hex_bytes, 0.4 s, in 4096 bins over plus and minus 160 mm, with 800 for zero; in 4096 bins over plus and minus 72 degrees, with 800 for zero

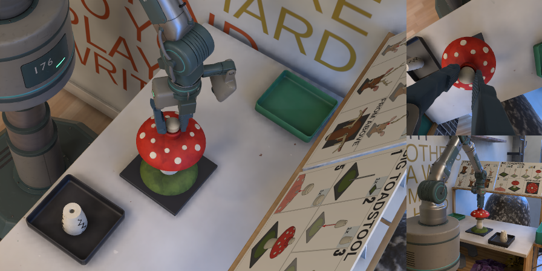R 43 1106 735, 0 100 1, 97 0 25, 30. Camera 1317, 7 84 54, 100 -8 0

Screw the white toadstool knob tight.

7777B98027FA7FBD5BC81
